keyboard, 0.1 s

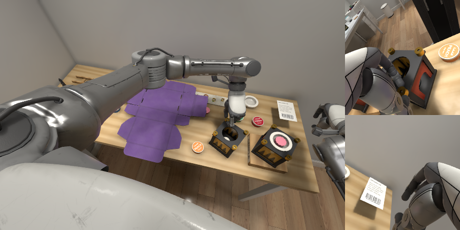R 535 519 315, 17 95 26, 38 -31 87, 14, tips 16 29 122, 18 72 124, 7 47 80, -11 43 71. L 242 608 379, 0 100 0, -8 0 100, 9, tips 17 -33 122, 18 -68 124, 7 -49 68, -11 -47 60. Base. Head 24 56. Camera 1511, 0 83 56, 100 0 0

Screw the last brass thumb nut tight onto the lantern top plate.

R> x1 L> z4 index -1 -1 0
